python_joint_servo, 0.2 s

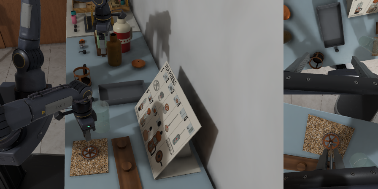R joints 36 42 66 112 -59 74 -154, 408 -161 108, 0 0 -100, -53 85 0, 15. L joints -19 12 -9 86 -18 86 12, 433 231 302, 0 0 -100, 0 -100 0, 110. Torso joints 458. Base. Camera 657 -877 912, -4 78 -63, 100 6 1
right.servo_j([0.632, 0.740, 1.150, 1.955, -1.036, 1.295, -2.696])
right.gripper.move(0.015)
left.servo_j([-0.325, 0.209, -0.156, 1.498, -0.313, 1.503, 0.203])
left.gripper.move(0.110)
torso.move(0.458)
base.move(0.000, 0.000, 0.000)

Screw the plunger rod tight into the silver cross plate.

right.servo_j([0.632, 0.743, 1.150, 1.955, -1.038, 1.296, -2.714])
